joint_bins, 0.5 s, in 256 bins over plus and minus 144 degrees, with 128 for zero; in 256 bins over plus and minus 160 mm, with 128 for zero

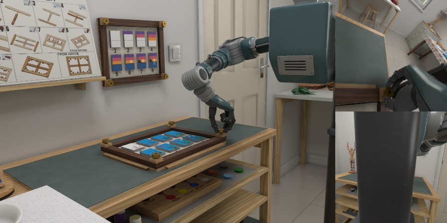R joints 81 -2 -106 98 103 -105 -138, 312 75 67, 0 0 -100, -48 -87 0, 18, tips 15 31 124, 24 64 125, 6 63 125, -10 40 62, -21 39 56. Torso joints 700. Base. Camera -330 1006 357, 69 -70 -19, -72 -69 -4

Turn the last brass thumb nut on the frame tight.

124 140 133 129 135 143 159 8 128 128 128 128 128 128 128 128 128 128 129 125 127 128 126 129 128 128 128
